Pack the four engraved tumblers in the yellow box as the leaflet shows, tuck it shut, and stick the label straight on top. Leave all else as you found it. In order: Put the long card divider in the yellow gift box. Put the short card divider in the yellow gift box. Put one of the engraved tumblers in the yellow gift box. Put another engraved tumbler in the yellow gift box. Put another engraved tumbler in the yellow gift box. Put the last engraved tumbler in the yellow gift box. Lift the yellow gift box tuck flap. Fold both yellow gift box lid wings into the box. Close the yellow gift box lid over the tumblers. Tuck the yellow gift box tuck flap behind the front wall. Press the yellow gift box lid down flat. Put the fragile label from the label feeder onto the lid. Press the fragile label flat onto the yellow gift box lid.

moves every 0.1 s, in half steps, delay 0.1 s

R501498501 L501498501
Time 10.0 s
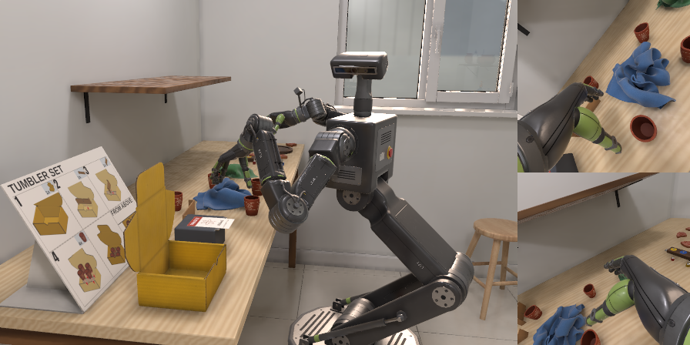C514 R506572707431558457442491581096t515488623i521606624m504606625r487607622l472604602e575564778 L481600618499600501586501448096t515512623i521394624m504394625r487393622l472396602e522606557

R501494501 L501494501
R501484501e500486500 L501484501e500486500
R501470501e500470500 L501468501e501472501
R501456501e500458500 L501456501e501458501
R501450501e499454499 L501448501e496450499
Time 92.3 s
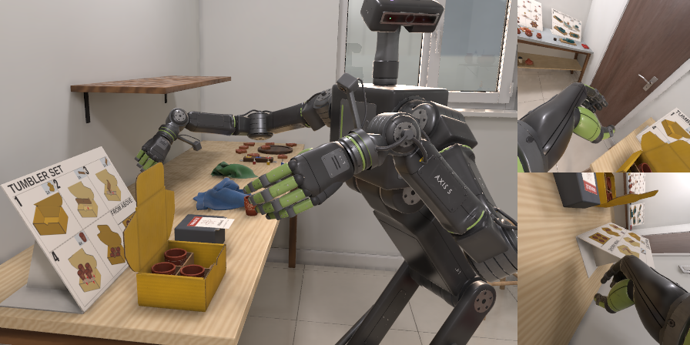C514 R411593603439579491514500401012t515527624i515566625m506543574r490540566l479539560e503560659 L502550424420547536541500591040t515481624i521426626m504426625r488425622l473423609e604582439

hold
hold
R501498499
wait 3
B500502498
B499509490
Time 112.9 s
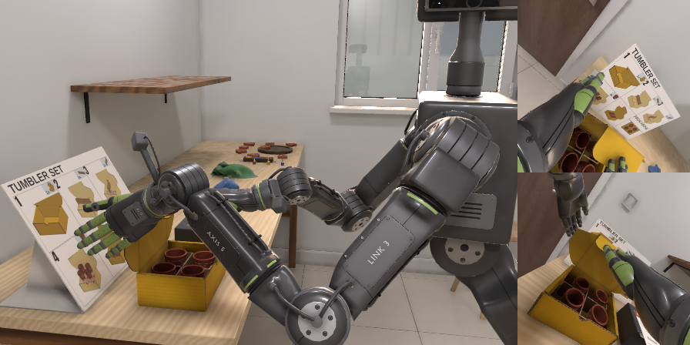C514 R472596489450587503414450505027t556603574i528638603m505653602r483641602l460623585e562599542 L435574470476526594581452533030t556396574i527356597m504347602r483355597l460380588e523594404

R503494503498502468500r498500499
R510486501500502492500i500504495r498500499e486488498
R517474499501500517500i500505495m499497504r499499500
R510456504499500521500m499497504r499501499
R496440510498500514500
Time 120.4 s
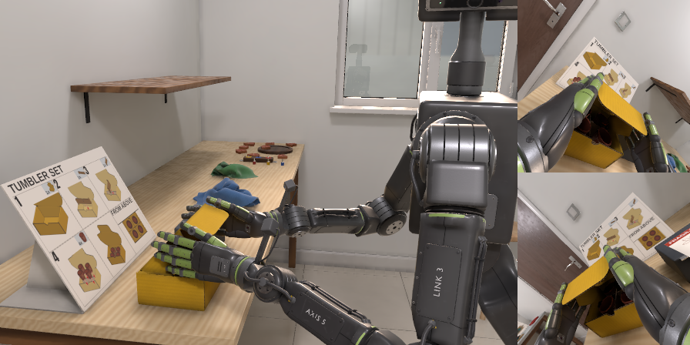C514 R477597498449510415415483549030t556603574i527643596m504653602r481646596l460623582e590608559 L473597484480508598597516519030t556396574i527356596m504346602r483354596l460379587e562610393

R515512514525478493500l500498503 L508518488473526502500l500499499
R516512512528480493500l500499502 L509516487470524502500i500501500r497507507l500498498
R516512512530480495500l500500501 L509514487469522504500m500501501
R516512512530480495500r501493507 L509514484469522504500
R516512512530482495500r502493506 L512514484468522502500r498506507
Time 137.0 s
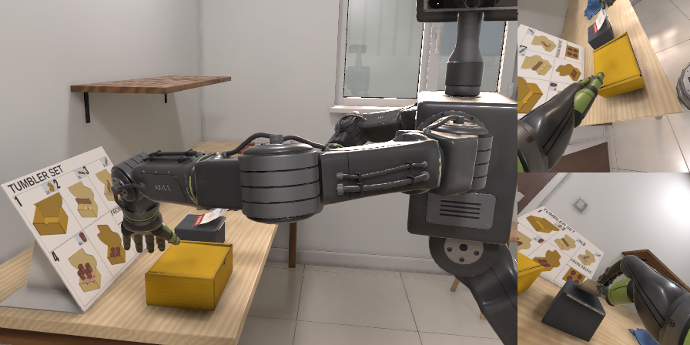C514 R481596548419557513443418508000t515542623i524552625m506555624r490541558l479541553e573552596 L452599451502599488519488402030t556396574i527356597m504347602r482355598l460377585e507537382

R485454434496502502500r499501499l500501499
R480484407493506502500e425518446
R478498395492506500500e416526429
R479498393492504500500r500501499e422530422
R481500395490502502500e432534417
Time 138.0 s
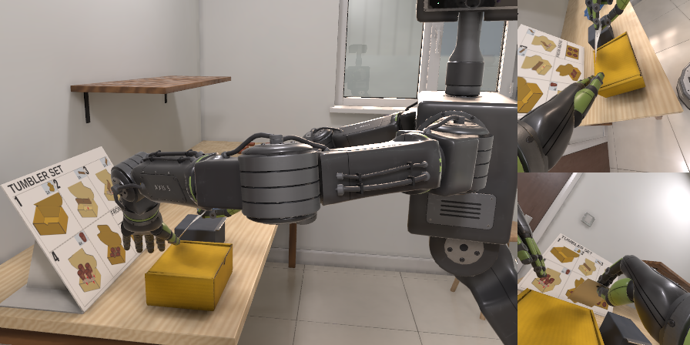C514 R470588501419557511446419522000t515542623i523552625m507555624r490543556l478542551e543561562 L452600450502599488519488402030t556396574i527356597m504347602r482355598l460377585e507537382

R496502469
hold
hold
hold
R510514501499500499500
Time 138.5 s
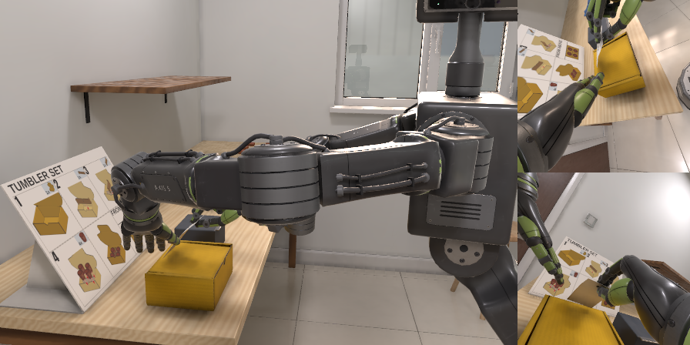C514 R468589493419557512447419524000t515542623i523552625m507555624r490543556l478542551e540564553 L452599451502599488519488402030t556396574i527356597m504347602r482355598l460377585e507537382

R517532502
R521540504
R521540501500502500500e507522493
R520536499e505518489
R520532497e505518491
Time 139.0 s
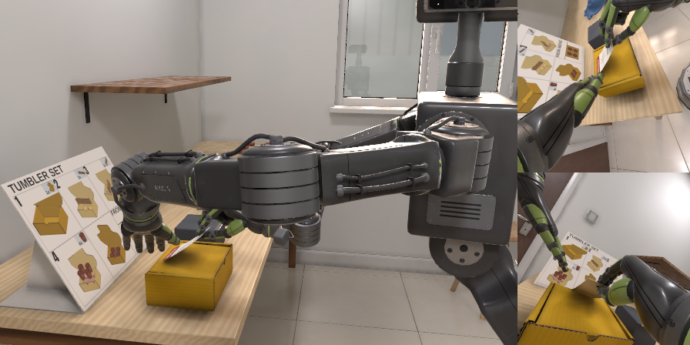C514 R472597493419558512446419525000t515542623i523552625m507555624r490543556l478542551e542569553 L452600451502599488519488402030t556396574i527356597m504347602r482355598l460377585e507537382

R518528498
R517526499e513526498
R511514502e511520500
R506504503
hold
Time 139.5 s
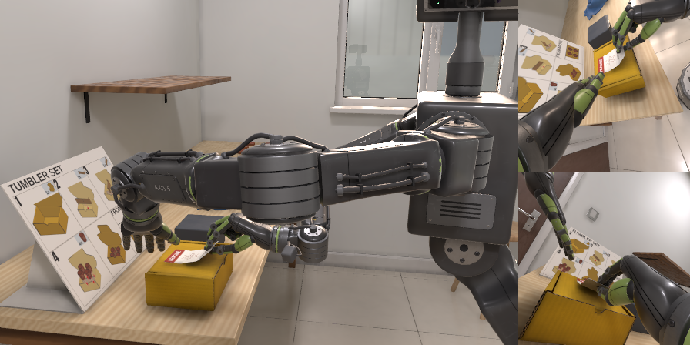C514 R476605492419558512446420525000t515542623i523552625m507555624r490543556l478542551e544574551 L452599450502599488519488402030t556396574i527356597m504347602r482355598l460377585e507537382

hold
R497496503500496500500
R493496507500492500500
R496496507500494500500
hold
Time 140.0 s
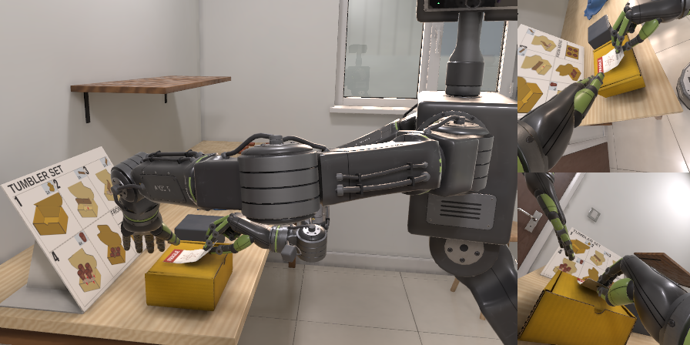C514 R475605492419558510446420524000t515542623i523552625m507555624r490543556l478542551e544574553 L452600450502599488519488402030t556396574i527356597m504347602r482355598l460377585e507537382

hold
hold
R500498497503502500500
R500498494508504500500
hold
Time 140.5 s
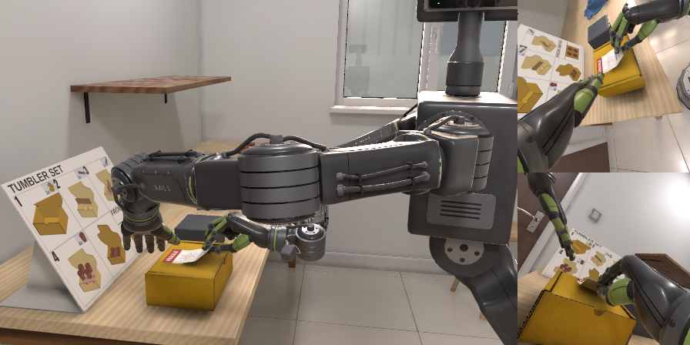C514 R474605492419558511445419522000t515542623i523552625m507555624r490543556l478542551e544573553 L452600451502599488519488402030t556396574i527356597m504347602r482355598l460377585e507537382

Rt502509497i499494498m499495498
hold
hold
L514506524500502500500
Re500500500 L526514549500504500500e488498522
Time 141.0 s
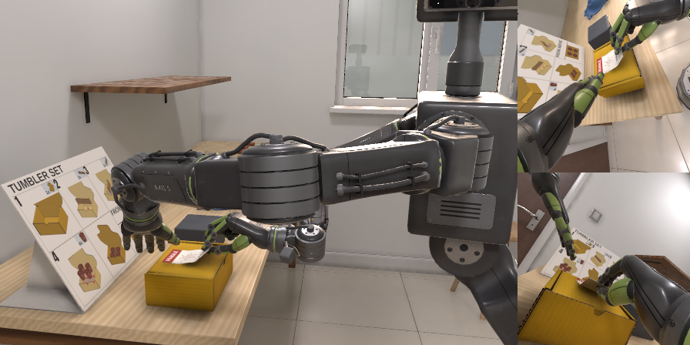C514 R474605492419558513445419521000t515542623i524552626m506554624r490543556l478542551e544573552 L452600451502599488519488402030t556396574i527356597m504347602r482355598l460377585e507537382

L536522570500506500500e481500532
R501498501 L539524578499508501500e479506538
L535530563500508500500e483510533
L521530539
L512528514
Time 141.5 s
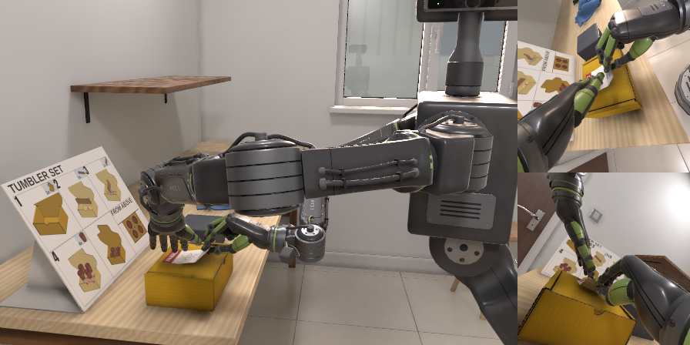C514 R474605492419558513445419521000t515542623i524552626m506554624r490543556l478542551e544573552 L460607467502599488513488402030t556396574i527356597m504347602r482355598l460377585e503538390

L504524496
L500520489
L500520489
L503516491i499503503
Li499503503m498504505
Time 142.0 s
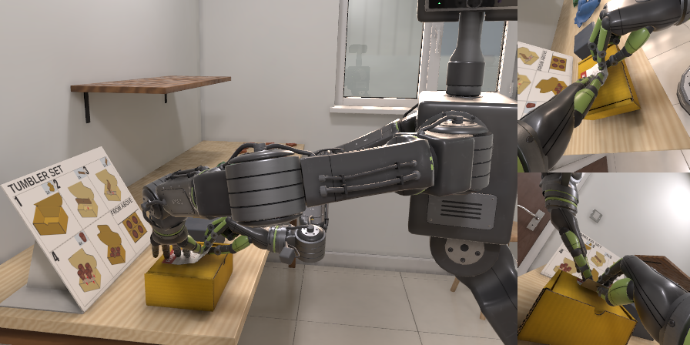C514 R474605492419558513445419521000t515542623i524552626m506554624r490543556l478542551e544573552 L461612467501600491512491401033t556396574i528355595m506342596r483354596l460377585e503541390

Li499503503
Li499502501m497505507r500502502
Rt501507498i499496498m500496498 Li499502502m497506507
R500494503t500502499i500499499m500499499 Lm497507509
R497492503t500499500i500501500m500501500 Lm497510511r500503503
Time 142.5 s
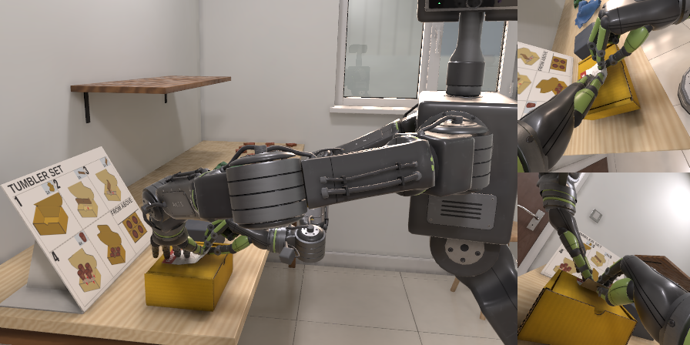C514 R474605492419558513445419521000t515542624i524552625m506554624r490543556l478542551e544573552 L461612467500600492512492401032t556396574i526356595m505342596r482354596l460377585e503542389

R496492504t500497500i500503500m500503500 Lm497509510
R497492503t500495500i500505500m500505500 Li500502503m497509511
R504496501t500492500i500509500m500506500r500500503l501498502 L503510494i500502503m497509511r500502503
R514498500t499492500i500507500m500504501r500499504l500499503 Lm497510511r500503503
R521500498t499493500r500498507l501498506 Lm497512513r500502503
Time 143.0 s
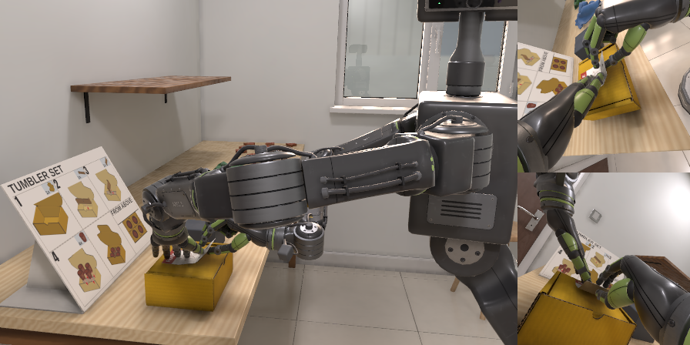C514 R474604492419558513445419521010t515534624i524559625m506560624r490542557l478541552e543573552 L461612467500600492512492401032t556396574i526356596m505343598r482355597l460377585e503542389

R528498496t499496500l500499504 Li501502502
R537496493r500500503e514524505 Lm496511512
R538494494t499499500r500500502l500500502e521534506 L503512494489498498500m495512512r499501501
R523496499t500502500r500500502e516522504 Li500500499m494512512
Rt500503500 Li500499499r500501500
